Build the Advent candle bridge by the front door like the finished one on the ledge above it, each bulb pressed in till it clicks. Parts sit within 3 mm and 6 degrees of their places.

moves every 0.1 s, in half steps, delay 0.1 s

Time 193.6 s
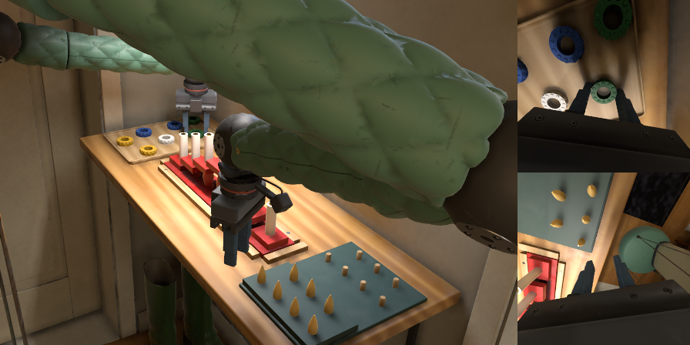C527 R498643454499600500457499410035e551544348 L464665627500600500600500507044e355581568

Le516452532
Le520452530
Le521450529
Le526452525
L497496499e528452521
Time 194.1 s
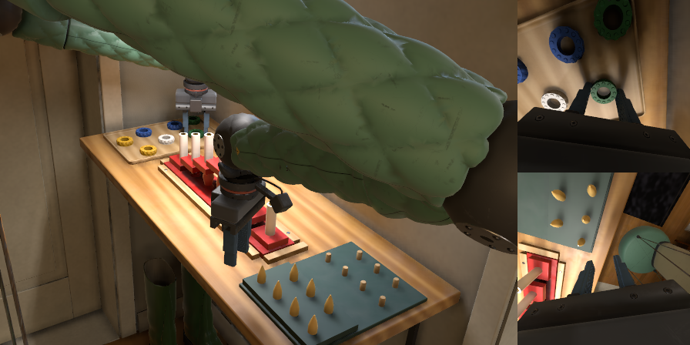C527 R498643454499600500457499410035e551544348 L464665627500600500600500507044e355567577

Le530454520
Le533456518
Le535456517
L497490499e532464512
L497478499e522478506
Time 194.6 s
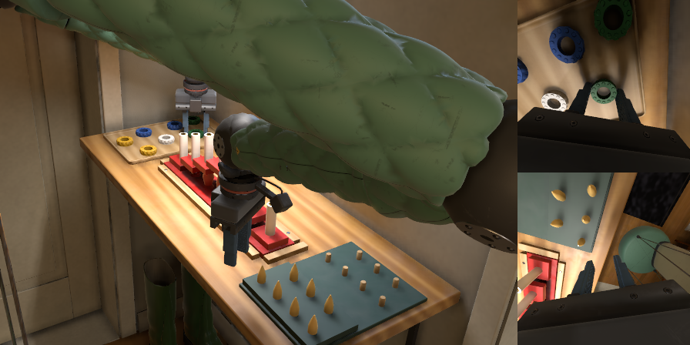C527 R498643454499600500457499410035e551544348 L464665627500600500600500507044e357554584

L491464484e499486505
L480450456496500500500e469482511
L472440431e453478515
L476438417502500499500e455478514
L484442408509500499500e468480512
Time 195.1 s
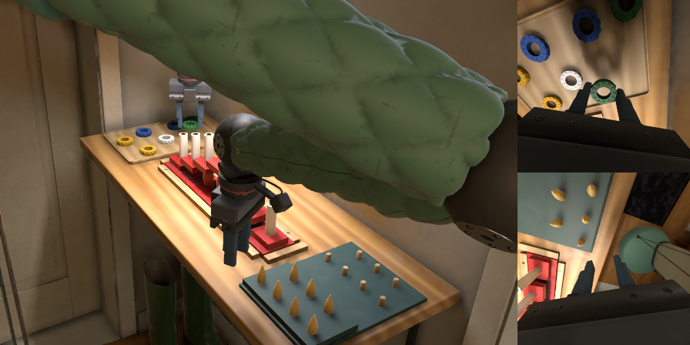C527 R498643454499600500457499410035e551544348 L460652615500600500600500507044e345547589

L493444403517500502500e484480509
L501450405523500503500e503484505
L502452402527498503500e514486504
L501456401529498502500
L501456405531498501500
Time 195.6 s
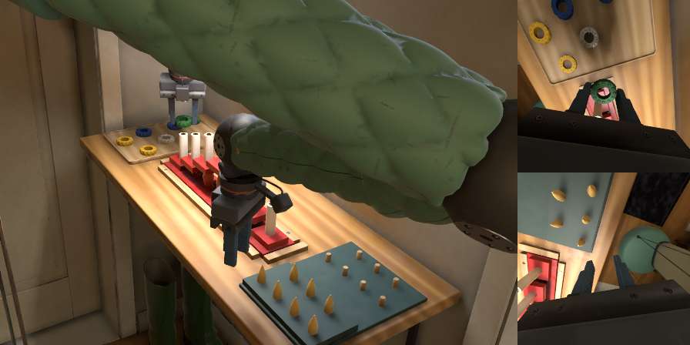C527 R499643454499600500457499410035e551544348 L460639589498598522600500508044e342541591

R496496500 L502460402530498504500
L505466396528496505500e562506492
L510474397524496502500e573512486
L516482396522496501500e579520480
L521494396517494502500e586530474
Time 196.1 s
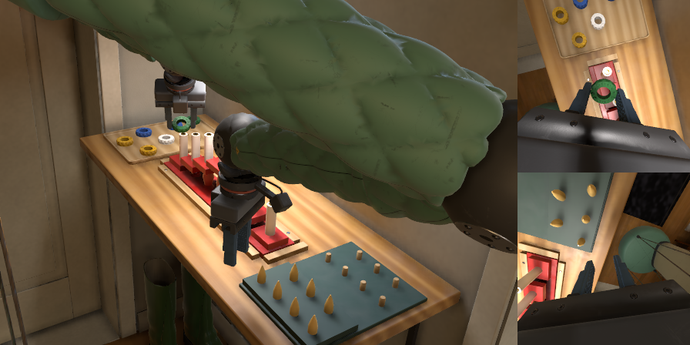C527 R498643454499600500457499410035e551544348 L462631562495589545599500511044e356543588

L523504395513494502500e590536467
L527508399508494502500e590540460
L539508399505492501500e590544453
L549508400500490500500e592546447
L555510406495490499500e582544446
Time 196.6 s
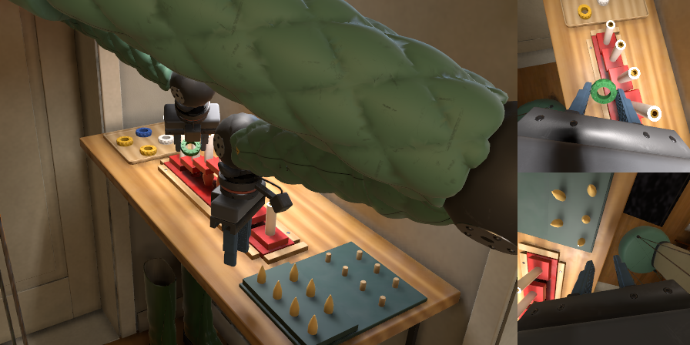C527 R498643454499600500457499410035e551544348 L472634534491586551598500518044e379553578

L563506409486488496500e575542446
L570500409478486494500e568542445
L575490413473486493500e558538448
L578482419469486490500e550534451
L584484429466486489500e546532451
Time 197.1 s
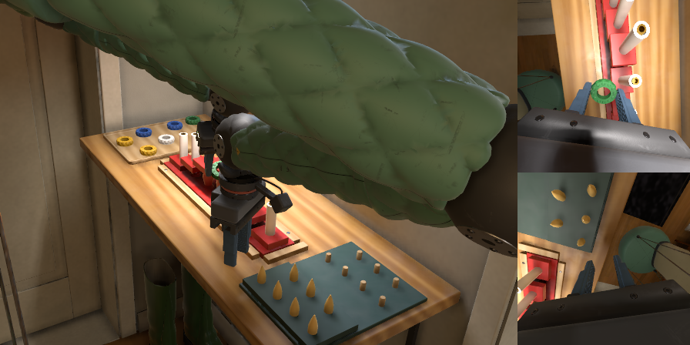C527 R498643454499600500457499410035e551544349 L492633511490594532595500530044e395563565

L593498433465488488500e545536446
L589514447466488485500e533550442
L578528460466490485500e516558443
L555532475472492488500e507548457
L520524491e503524477
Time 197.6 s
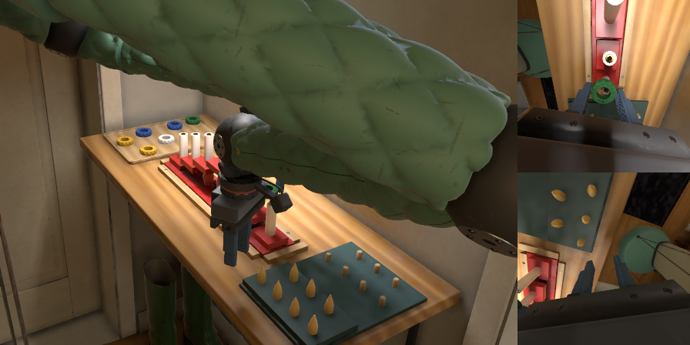C527 R498643454499600500457499410035e551544349 L514638498498600501592501540044e401575552

L502514499497500495500e503510489
hold
hold
hold
hold
hold
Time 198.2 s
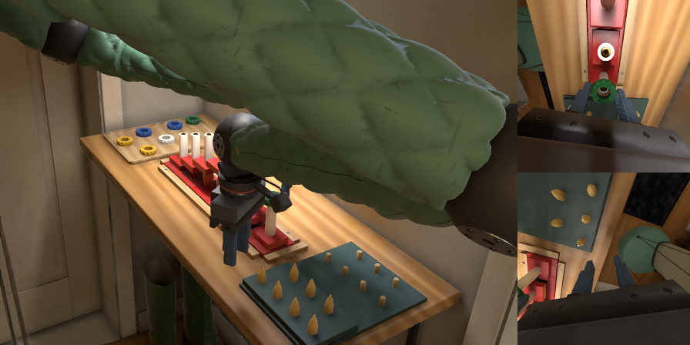C527 R498643454499600500457499410035e551544349 L515640497500600500592500540044e400577551

hold
L497496502
hold
hold
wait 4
L497500499
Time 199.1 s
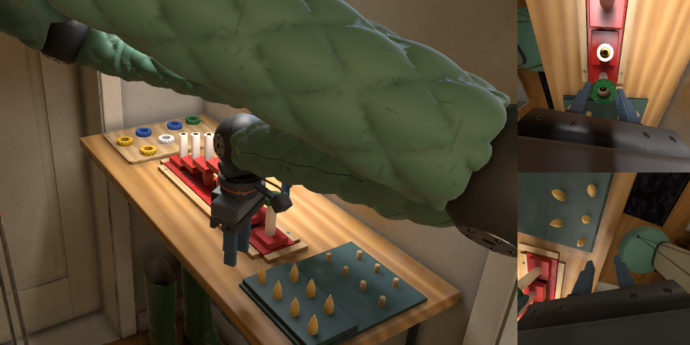C527 R498643454499600500457499410035e551544349 L515640498500600500592500540044e400577551

L496506498
L496510498
L497508499
L500504500
hold
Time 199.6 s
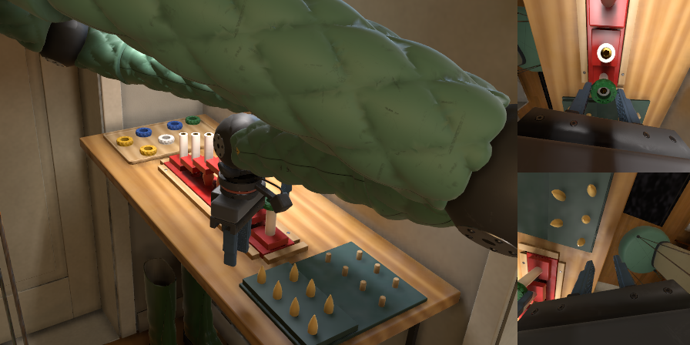C527 R498643454499600500457499410035e551544349 L515642498500600500592500540044e400578551

L497496499
hold
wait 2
L497520499
L497542499501498502500
L496556498e508518477
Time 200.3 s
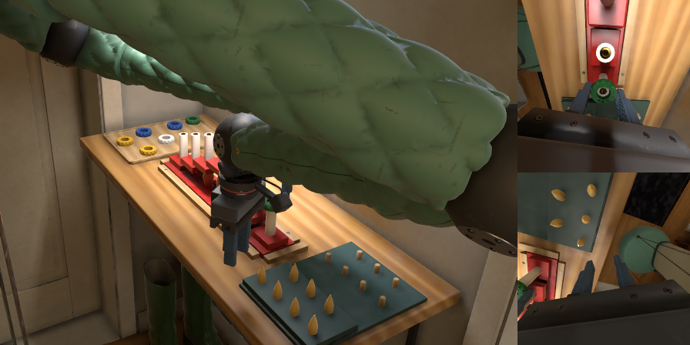C527 R498643454499600500457499410035e551544349 L515646497500600500592500540044e400580549

L497558499500500500500e509516479
L496546500
L496530500
L498514501
L498506501502500499512
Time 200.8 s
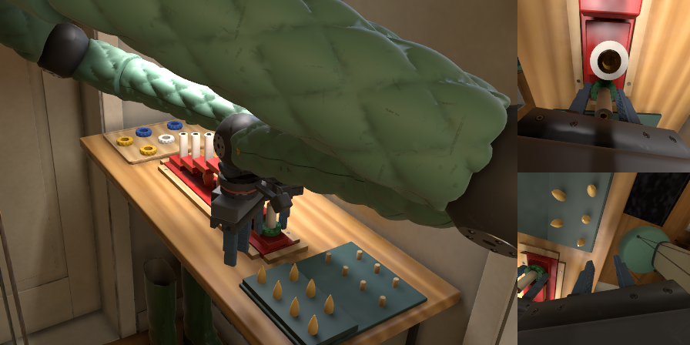C527 R498643454499600500457499410035e551544349 L515658497499600500591501540044e399583546

L497500499
hold
hold
L497494499
L497482499
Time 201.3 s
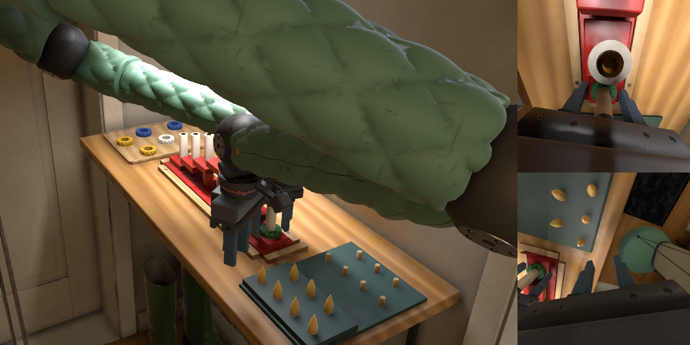C527 R498643454499600500457499410035e551544349 L515659497500600501591500540056e399583546

L495468503
L483446523499498498500e493480525
L469432546e476472543
L455438567498498501500e462472550
L444450578498496501500e449476552
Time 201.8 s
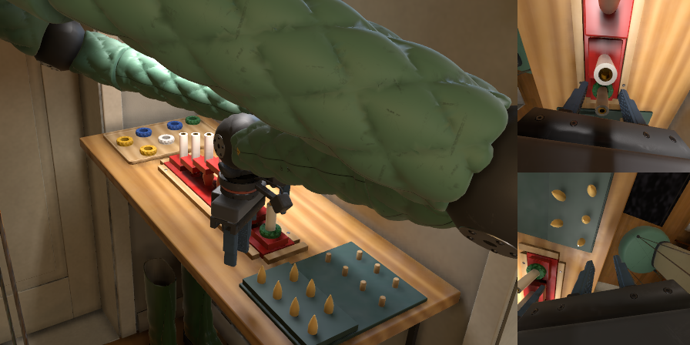C527 R498643454499600500457499410035e551544349 L511647504500600500591500541056e393578555

L439458586500496500500e440478553
L436464585500496500500e438478549
L435470583e436478546
L435474583498498501500e434478542
L432478587498498501500e428480539
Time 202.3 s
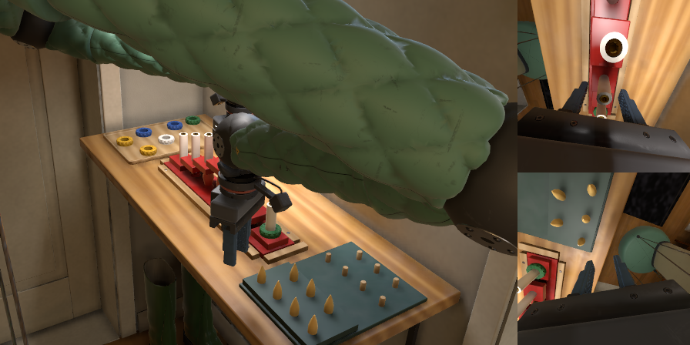C527 R498643454499600500457499410035e551544348 L494638527500600500590500544056e372572570

L433480589499498498500e430480535
L433486592499496498500e431478533
L433490592500496500500e433478527
L435494588501494502500e439480521
L433498589501494502500e438482520
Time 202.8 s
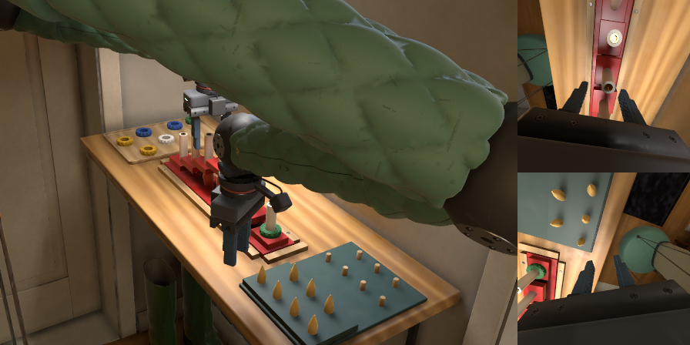C527 R498643454499600500457499410035e551544348 L477634551501600499588500547056e351566579

L430504591501494502500e437484518
L428510587503492501500e436484513
L428518580e440488509
L426528579500494500500e443492505
L426540572500494500500e447498500
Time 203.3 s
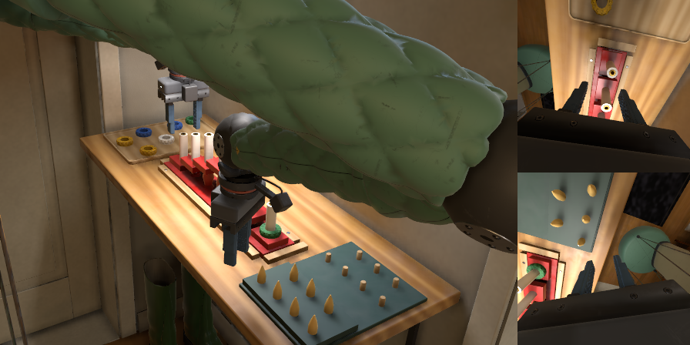C527 R498643454499600500457499410035e551544348 L459637574500600500586500552056e332561582

L427548570
L427556562500498500500
L431558560500496500500
L436556553e471506494
L449548543502498499500
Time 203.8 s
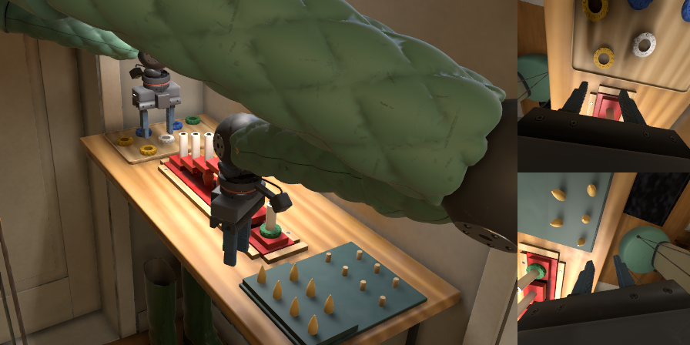C527 R498643454499600500457499410035e551544348 L440652592500600500583500555056e318562581

L468534525
L488518507
hold
hold
hold
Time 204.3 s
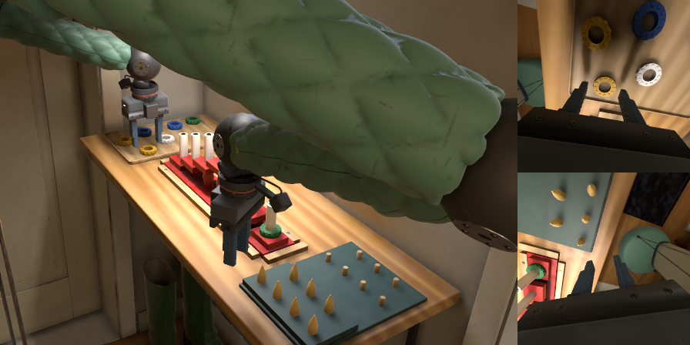C527 R498643454499600500457499410035e551544348 L435659597500600500583500556056e315563580

hold
L500512500
L500526500
L499526498
L500518500
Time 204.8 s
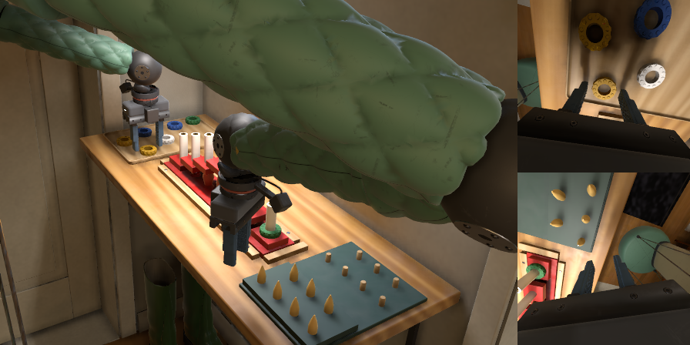C527 R498643454499600500457499410035e551544348 L435663597500600500583500556056e317565579

L499510498
L499504498
hold
L497498499
L497498499500500500486
hold
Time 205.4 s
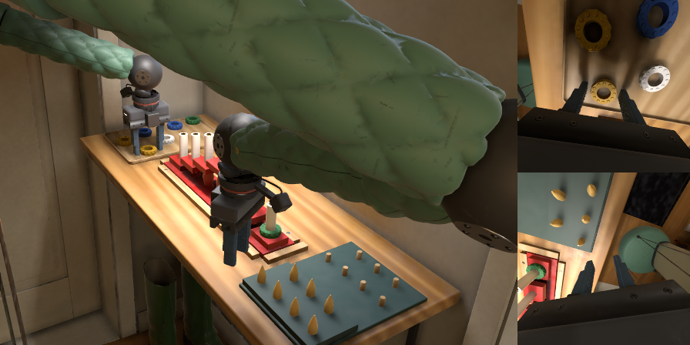C527 R498643454499600500457499410035e551544348 L435665597500600500583500556056e317566579

hold
hold
L497496499
L497486499500500500497
L499472494
L507460473e511490507
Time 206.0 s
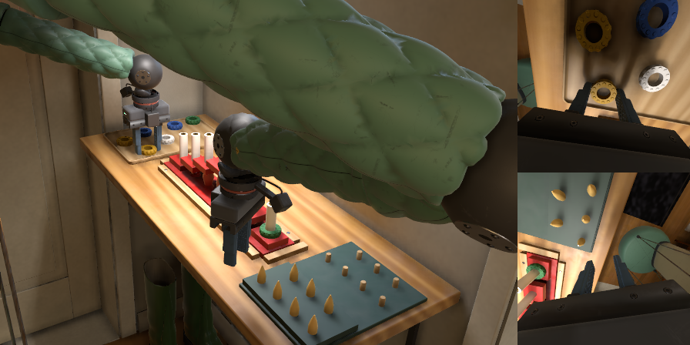C527 R498643454499600500457499410035e551544348 L435663597500600500583500556045e317565579

L517450449e516490507
L527444431500502500500e522496506
L534440418500504500500e528500505
L538442409500504500500e536504502
L541444410500504500500e542506501
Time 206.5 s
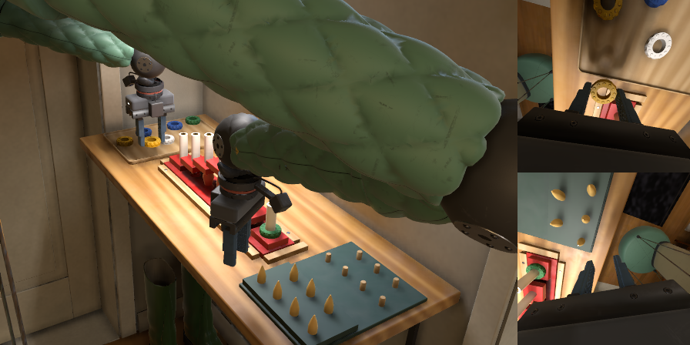C527 R498643454499600500457499410035e551544348 L442650580500600501584500554045e320563581

L543446411498504501500e551508501
L543448413498504501500e555510499
L547450413500504500500e563510496
L550454414500504500500e569512495
L554456414e577514493
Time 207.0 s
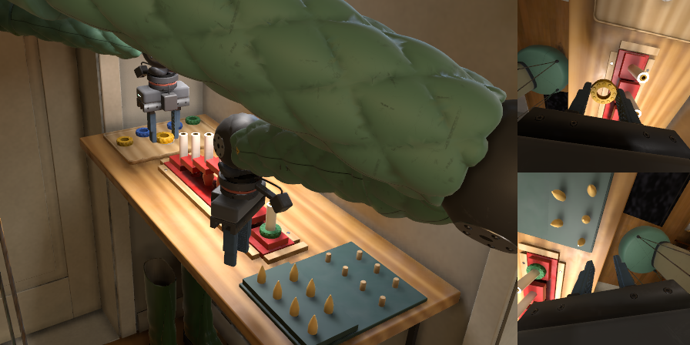C527 R498643454499600500457499410035e551544348 L455636557500600501586500551044e333565581

L559458413499504498500e582514490
L562462416499504498500e589512486
L566466418500504500500
L572470420500504500500
L575476422500506500500e606512472
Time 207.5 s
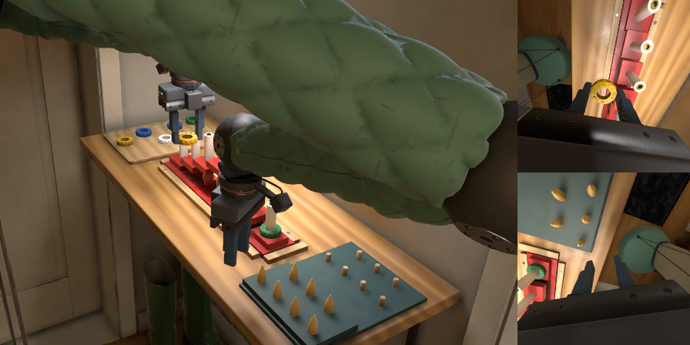C527 R498643454499600500457499410035e551544348 L472627534500600500588500548044e356568576

L579484429e606508467
L584492433500504500500e607508462
L589506438499504498500e605512454
L584520445499504498500e597514451
L574530455e583514452
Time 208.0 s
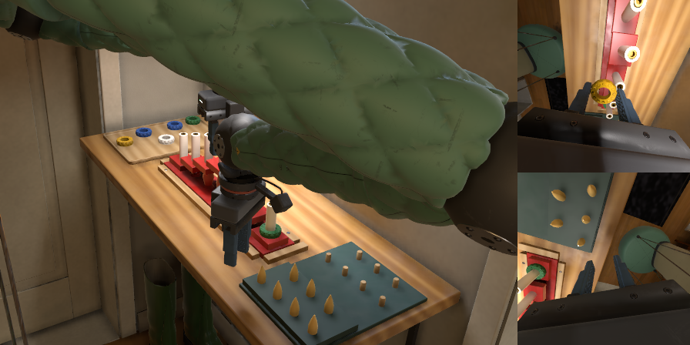C527 R498643454499600500457499410035e551544348 L495626516499600500589500545044e382571566

L558534469
L532528484
L509518495
L497508502
hold
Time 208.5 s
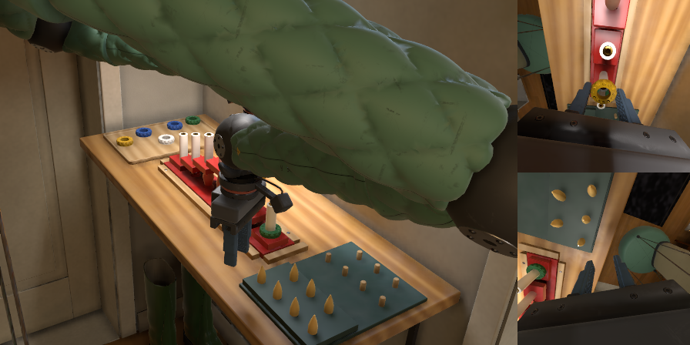C527 R498643454499600500457499410035e551544349 L506634511500600500590500544044e389574561

hold
hold
L497500499500502500500
L496504500
L496506500
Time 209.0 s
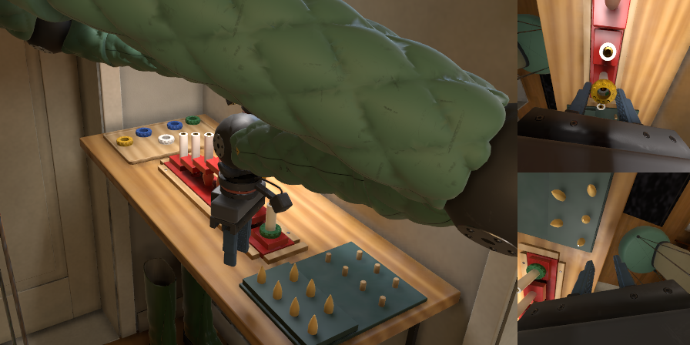C527 R498643454499600500457499410035e551544348 L506634511500600500590500543044e389574561

L497508499
L497506499
hold
hold
L497496499
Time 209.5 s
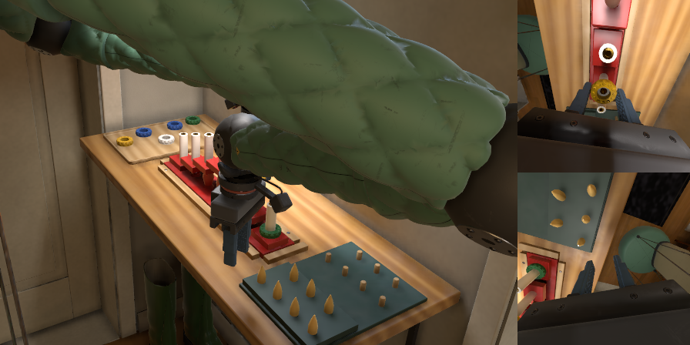C527 R498643454499600500457499410035e551544349 L506636511500600500590500543044e389575560

L497500499
L497518499
L497540499
L496554500e506516483
L496560500e508516482
L497546499
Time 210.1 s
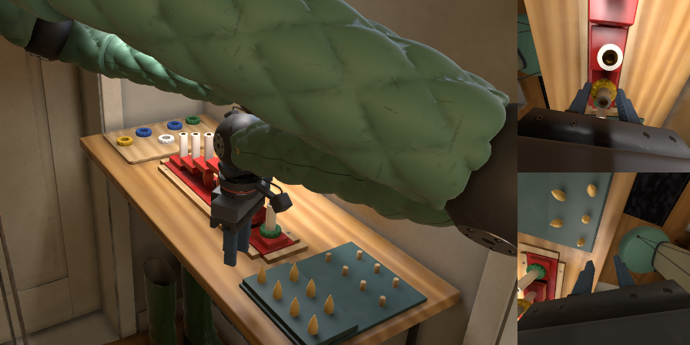C527 R498643454499600500457499410035e551544349 L506647511500600500590500543044e389578558

L497530499
L500512500
L497506499502500499512
hold
hold
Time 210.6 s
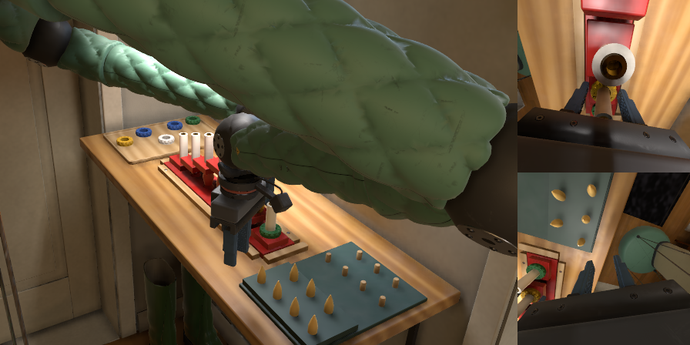C527 R498643454499600500457499410035e551544349 L506652511500600501590500543056e388580556

hold
L497494499
L497484499
L498470504
L490454522500498500500
L478446542501496502500e489474529
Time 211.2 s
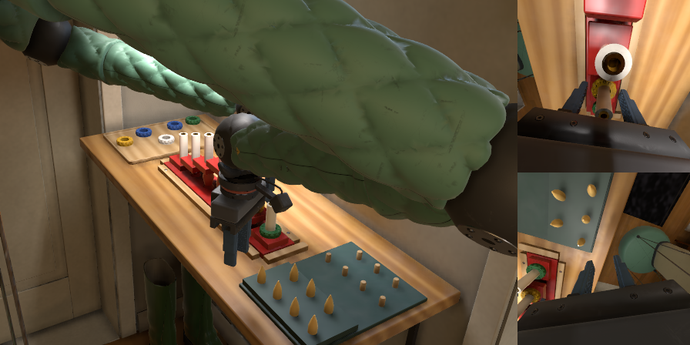C527 R498643454499600500457499410035e551544349 L505648512500600501590500543056e387578558

L462446563503496501500e473468541
L449452580504496502500e457468545
L440466585504496502500e448474541
L436474590504496502500e442474540
L433482592504498502500e437476539
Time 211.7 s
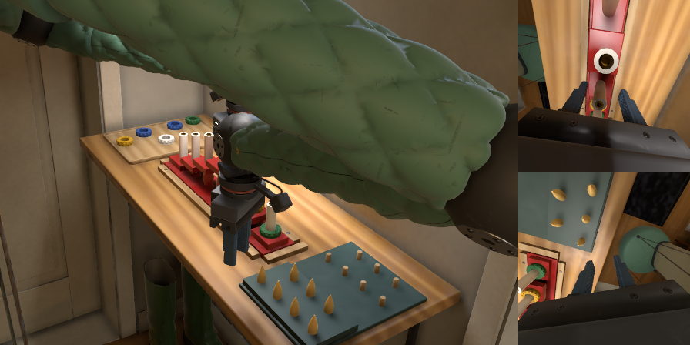C527 R498643454499600500457499410035e551544349 L494637531498600503588500547056e373570571

L433488589504498502500e438478533
L430492591504498502500e435480531
L432496587504498502500e437480527
L431500588e440482523
L433502589503498501500e440482520
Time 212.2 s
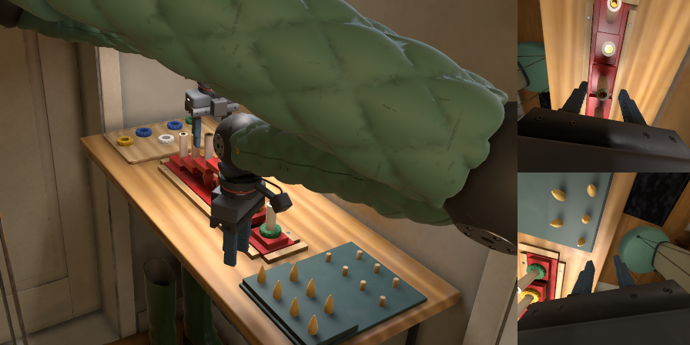C527 R498643454499600500457499410035e551544348 L476635555496600506588500548056e353564579

L435506588503496501500e444482516
L436508585e450484513
L436512585504498502500e451484512
L435516588504498502500e455486510
L435518588504498502500e456488507
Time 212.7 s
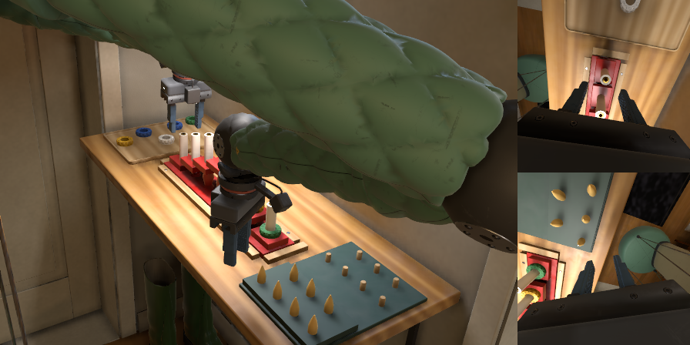C527 R498643454499600500457499410035e551544348 L459638578495599509586500550056e336559584

L434520591503496501500e459490505
L435526588503496501500e463492503
L435528588504498502500e470494501
L437532587504498502500e477498500
L439534586504496502500e481500499
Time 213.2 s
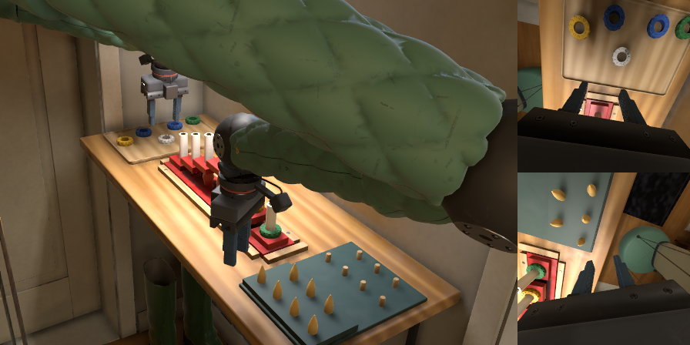C527 R498643454499600500457499410035e551544348 L443645603493599511585500553056e324556585

L441538582504496502500e485502497
L442538579505496501500e491506496
L451534567e498506497
L458530556503498501500
L477520532503498501500
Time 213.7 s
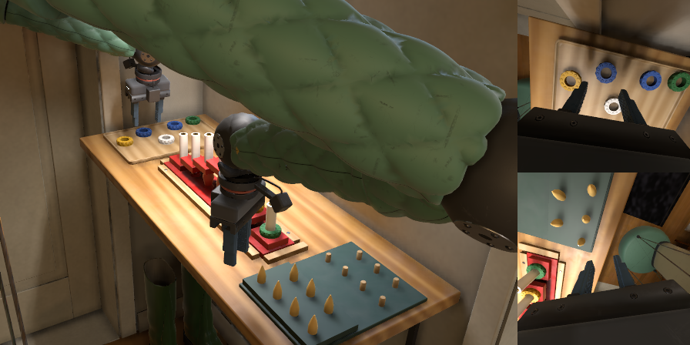C527 R498643454499600500457499410035e551544348 L428656624491599514583500555056e319556584

L492512509
L499504498
hold
hold
hold
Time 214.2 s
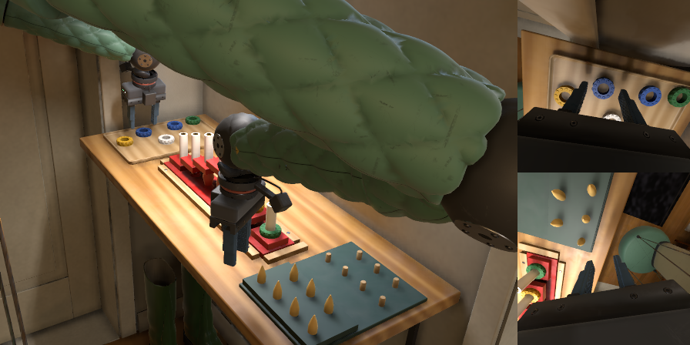C527 R498643454499600500457499410035e551544348 L427658626490598514583500556056e319557584

L499512498
L499526498
L499526498
L499516498
L499508498
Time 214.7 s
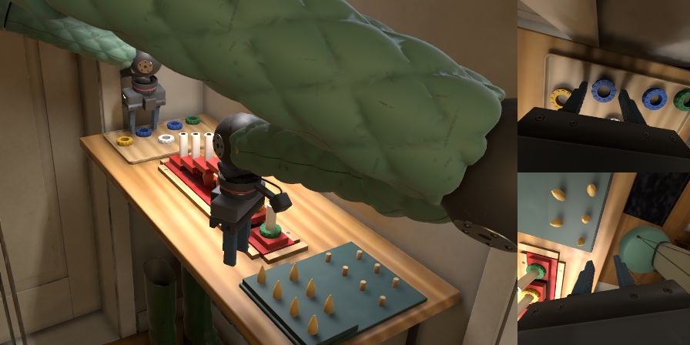C527 R498643454499600500457499410035e551544348 L427663626490598514583500556056e320559582

hold
L497500499
L499498498500500500486
hold
hold
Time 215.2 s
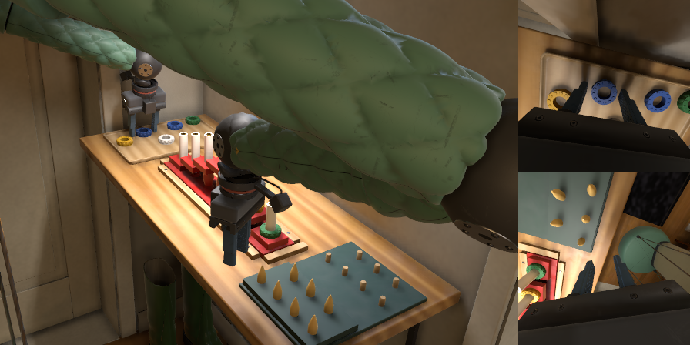C527 R498643454499600500457499410035e551544348 L427664626490598514583500556056e321560582

hold
L497496499500500500497
L497486499
L500474496
L511460475e508490507
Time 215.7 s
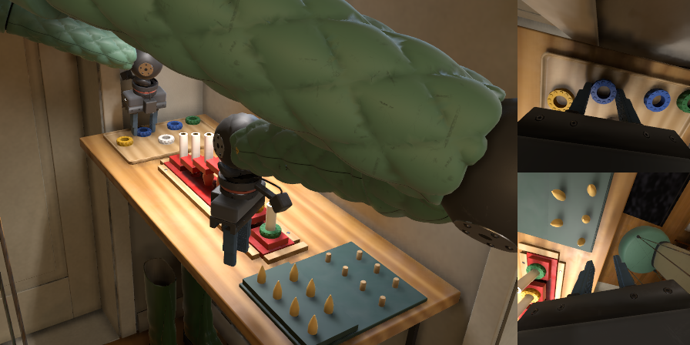C527 R498643454499600500457499410035e551544348 L427663626490598514583500556044e320559583

L524452449500498500500e513490506
L535446429e519494505
L542446416500496500500e524500502
L544446412500496500500e529502502
L544448412500494500500e535504501
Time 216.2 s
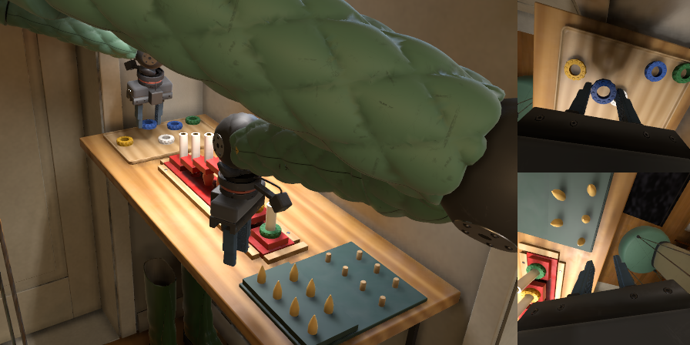C527 R498643454499600500457499410035e551544348 L435650610490598515582500558044e322557584

L546450411e541508499
L547452413498496501500e546508499
L548452410497494499500e550510499
L547454413499494498500e554510497
L547456413500494500500e559512494
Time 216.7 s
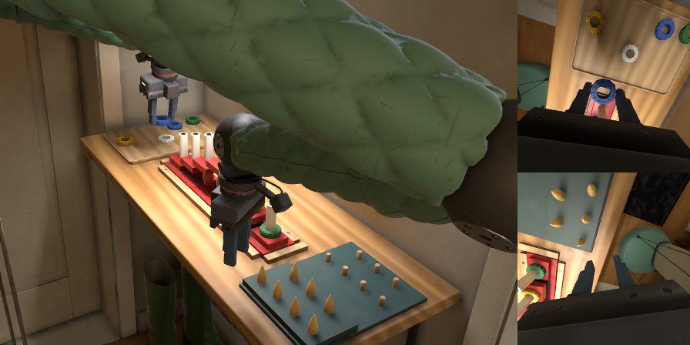C527 R498643454499600500457499410035e551544348 L448637586490599514579500562044e331558584

L552454410500494500500e565512493
L553456412497494499500e569512492
L553456412497494499500
L552458415
L556460413500496500500
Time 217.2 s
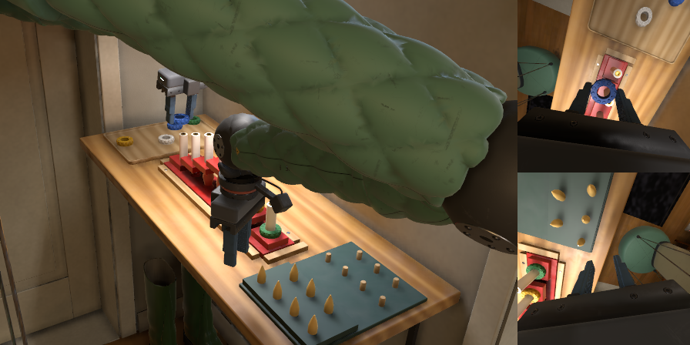C527 R498643454499600500457499410035e551544348 L463626562489599512576500566044e347561582

L557462414500494500500e586512481
L560468415499494498500e588508477
L566474414499494498500e594512471
L567482416500494500500e596516463
L567498420500496500500e595520457
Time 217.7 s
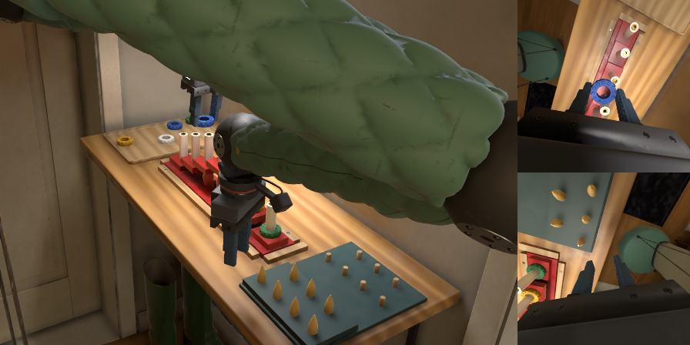C527 R498643454499600500457499410035e551544348 L480618540489599512572500569044e370564575

L568512429500496500500e593518453
L558530444
L547538461503498501500
L523534480
L506520494
